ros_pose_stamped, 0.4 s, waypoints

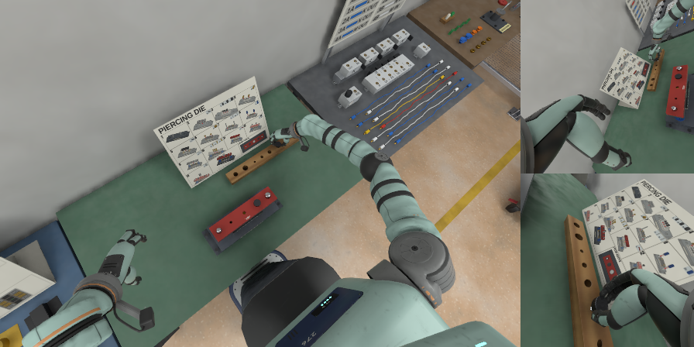R 554 -360 908, 0 0 -100, 76 65 0, 22, tips 13 21 104, 20 56 105, 6 55 106. L 381 223 1290, 0 0 -100, -87 50 0, 66, tips 12 0 104, 20 -79 105, 5 -79 105. Base. Camera 244 64 1844, 24 -27 -93, -60 -80 8
right_pose: {position: {x: 0.5537, y: -0.3604, z: 0.9080}, orientation: {x: 0.420, y: 0.907, z: 0.001, w: 0.001}}
right_gripper: {position: 0.0215}
right_thumb: {thumb_x: 0.0132, thumb_y: 0.0214, thumb_z: 0.1045}
right_index: {index_x: 0.0200, index_y: 0.0561, index_z: 0.1047}
right_middle: {middle_x: 0.0056, middle_y: 0.0549, middle_z: 0.1055}
left_pose: {position: {x: 0.3806, y: 0.2232, z: 1.2899}, orientation: {x: -0.500, y: 0.866, z: 0.002, w: 0.002}}
left_gripper: {position: 0.0659}
left_thumb: {thumb_x: 0.0125, thumb_y: 0.0000, thumb_z: 0.1041}
left_index: {index_x: 0.0199, index_y: -0.0785, index_z: 0.1055}
left_middle: {middle_x: 0.0054, middle_y: -0.0785, middle_z: 0.1053}
base: {forward: 0.0000, left: 0.0000, turn_left: 0.000}

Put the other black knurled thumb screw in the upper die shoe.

right_pose: {position: {x: 0.5414, y: -0.3366, z: 0.9731}, orientation: {x: 0.355, y: 0.935, z: 0.004, w: 0.003}}
right_gripper: {position: 0.0065}
right_thumb: {thumb_x: 0.0132, thumb_y: 0.0284, thumb_z: 0.1035}
right_index: {index_x: 0.0191, index_y: 0.0532, index_z: 0.1048}
right_middle: {middle_x: 0.0056, middle_y: 0.0499, middle_z: 0.1045}
left_pose: {position: {x: 0.3803, y: 0.2229, z: 1.2901}, orientation: {x: -0.500, y: 0.866, z: 0.002, w: 0.002}}
left_gripper: {position: 0.0656}
left_thumb: {thumb_x: 0.0124, thumb_y: 0.0003, thumb_z: 0.1041}
left_index: {index_x: 0.0199, index_y: -0.0788, index_z: 0.1054}
left_middle: {middle_x: 0.0054, middle_y: -0.0791, middle_z: 0.1053}
